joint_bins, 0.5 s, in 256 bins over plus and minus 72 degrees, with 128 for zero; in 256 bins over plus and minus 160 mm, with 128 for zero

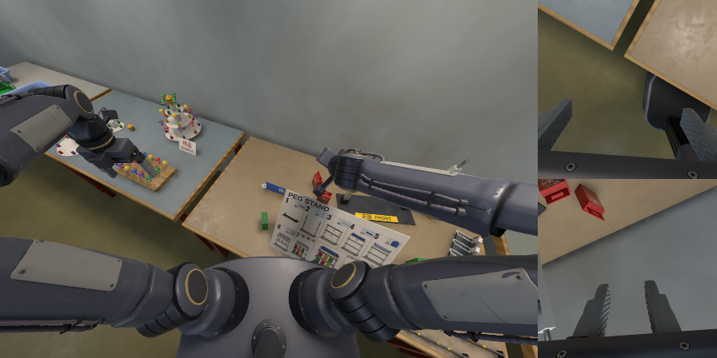R joints 43 1 60 132 -86 33 -63, 446 -206 369, 73 -11 -68, 46 82 36, 34. L joints 18 3 -2 93 -19 78 -17, 370 411 402, 0 0 -100, 0 -100 0, 110. Torso joints 567. Base. Head 0 54. Camera 44 1 830, 58 0 -81, 0 -100 0

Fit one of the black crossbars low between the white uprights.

128 109 89 136 178 95 126 80 128 128 128 128 128 128 128 255 128 128 128 128 128 128
